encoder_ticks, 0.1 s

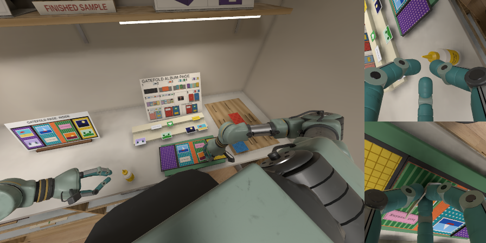R joints 17 75 -55 132 71 -70 0, 292 -308 45, 15 21 -97, 23 94 24, 1, tips 0 -11 145, 7 4 144, -6 4 144. L joints 61 68 -84 126 109 -43 31, 374 153 178, 10 -74 -67, -90 21 -37, 14, tips 0 15 147, 13 -7 147, -14 -7 147. Torso joints 493. Base. Head -29 49. Camera 93 -38 685, 58 -32 -75, -48 -88 0
2240,2900,1420,3547,2860,1256,2052,1,0,-11,145,7,4,144,-6,4,144,2742,2824,1087,3479,3284,1559,2405,14,0,15,147,13,-7,147,-14,-7,147,493,0,0,2048,1723,2602

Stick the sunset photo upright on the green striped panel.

2291,2822,1385,3557,2878,1033,2183,0,0,-7,144,4,2,142,-3,1,142,2742,2825,1087,3479,3284,1560,2404,14,0,15,147,14,-7,146,-14,-7,146,493,0,0,2048,1723,2602
